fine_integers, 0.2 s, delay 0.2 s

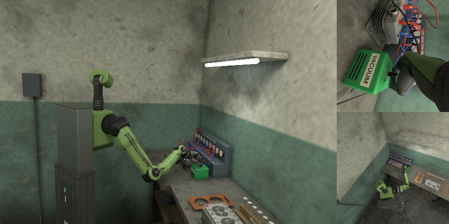R 605 -451 893, 32 -77 -55, 92 38 0, 0, tips 15 38 106, 18 60 108, 6 45 63, -10 43 55. Base. Camera -730 -1160 1513, 78 61 -16, 62 -78 5
60460,-45103,89334,12411,18502,-6688,0,1496,3782,10553,1801,5972,10844,625,4458,6279,-1016,4278,5531,0,0,0

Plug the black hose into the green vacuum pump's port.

60573,-45126,89534,12427,18485,-6729,0,2109,6358,8665,2405,3250,8846,625,4460,6270,-1014,4245,5573,1,0,1
